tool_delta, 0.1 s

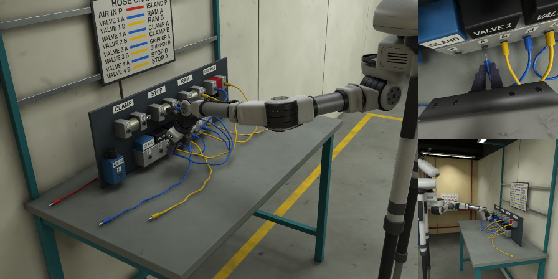R -173 700 1480, -41 87 28, 56 0 83, 12. Base. Camera 769, -2 41 91, 100 4 0

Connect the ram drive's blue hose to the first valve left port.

R502503506500500501488 B500500500
